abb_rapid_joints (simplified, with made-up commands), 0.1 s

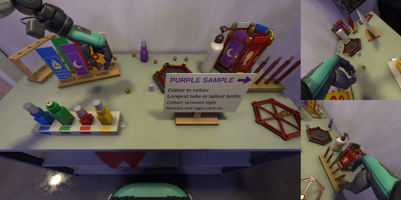R joints 79 65 -22 64 83 -98 -37, 539 -526 1049, -1 1 -100, 87 49 0, 38, tips 15 20 124, 23 73 125, 6 73 125, -10 40 66, -21 39 60. L joints 113 59 -97 98 117 -61 -38, 539 175 952, 2 0 -100, -34 94 -1, 8, tips 16 -34 124, 24 -58 125, 7 -57 126, -10 -43 56, -22 -41 51. Torso joints 184. Base. Head 0 40. Camera 170 0 1221, 62 0 -79, 0 -100 0
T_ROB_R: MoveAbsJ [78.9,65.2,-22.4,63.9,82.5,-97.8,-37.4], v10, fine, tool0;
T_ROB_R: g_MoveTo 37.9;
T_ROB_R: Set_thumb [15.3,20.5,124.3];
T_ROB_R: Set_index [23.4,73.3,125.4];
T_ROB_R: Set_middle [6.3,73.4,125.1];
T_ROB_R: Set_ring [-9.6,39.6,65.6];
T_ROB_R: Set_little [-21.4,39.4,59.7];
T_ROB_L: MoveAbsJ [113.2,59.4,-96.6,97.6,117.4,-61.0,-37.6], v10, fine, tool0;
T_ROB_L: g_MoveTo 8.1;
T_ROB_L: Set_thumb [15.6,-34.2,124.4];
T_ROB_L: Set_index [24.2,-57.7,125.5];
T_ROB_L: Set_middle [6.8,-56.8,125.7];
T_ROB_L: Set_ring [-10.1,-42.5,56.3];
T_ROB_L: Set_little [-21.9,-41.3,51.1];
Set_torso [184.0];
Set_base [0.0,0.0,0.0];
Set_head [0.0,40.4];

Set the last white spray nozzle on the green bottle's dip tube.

T_ROB_R: MoveAbsJ [78.8,65.2,-22.4,63.9,82.5,-97.8,-37.4], v10, fine, tool0;
T_ROB_R: g_MoveTo 38.2;
T_ROB_R: Set_thumb [15.3,20.1,123.9];
T_ROB_R: Set_index [23.5,73.6,125.1];
T_ROB_R: Set_middle [6.1,73.0,125.0];
T_ROB_R: Set_ring [-9.7,39.5,65.7];
T_ROB_R: Set_little [-21.1,39.5,59.0];
T_ROB_L: MoveAbsJ [114.5,63.6,-95.7,100.0,123.4,-68.0,-48.2], v300, fine, tool0;
T_ROB_L: g_MoveTo 0.0;
T_ROB_L: Set_thumb [15.7,-42.1,122.3];
T_ROB_L: Set_index [23.5,-54.3,124.4];
T_ROB_L: Set_middle [6.4,-52.0,123.8];
T_ROB_L: Set_ring [-10.6,-42.1,56.9];
T_ROB_L: Set_little [-21.5,-41.3,51.0];
Set_base [0.1,-0.1,0.0];
